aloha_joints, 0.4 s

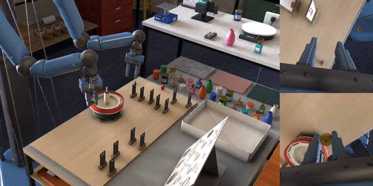R joints -21 26 89 0 -112 -128, 551 -34 179, 5 1 -100, -51 -86 -3, 25. L joints 35 13 92 20 -110 76, 455 390 103, 9 -33 -94, -97 -26 0, 41. Torso joints 830. Base. Camera 1454 -960 1066, -48 69 -54, 80 60 6
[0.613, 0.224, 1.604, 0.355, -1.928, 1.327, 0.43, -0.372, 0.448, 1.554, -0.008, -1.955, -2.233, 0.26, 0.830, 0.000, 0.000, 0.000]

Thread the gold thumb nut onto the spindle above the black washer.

[0.614, 0.223, 1.605, 0.355, -1.928, 1.327, 0.43, -0.563, 0.466, 1.576, 0.003, -1.979, -2.530, 0.00, 0.830, 0.000, 0.000, 0.000]
